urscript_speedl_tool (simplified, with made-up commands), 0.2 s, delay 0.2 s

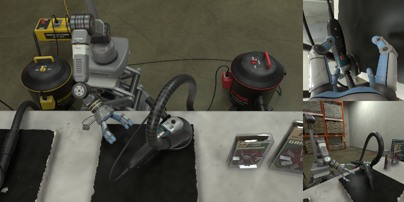R -181 950 593, 65 49 -58, 28 56 78, 112, tips 0 -63 124, 62 0 124, 0 63 124, -63 0 124. Camera 1803, -5 78 62, 100 6 0

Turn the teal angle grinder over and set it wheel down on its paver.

speedl(in_tool([-0.083, -0.068, -0.126, -0.11, 0.16, -0.01]), a=5)
rq_move(14)
set_thumb([0.000, 0.000, 0.000])
set_index([0.000, 0.000, 0.000])
set_middle([0.000, 0.000, 0.000])
set_ring([0.000, 0.000, 0.000])
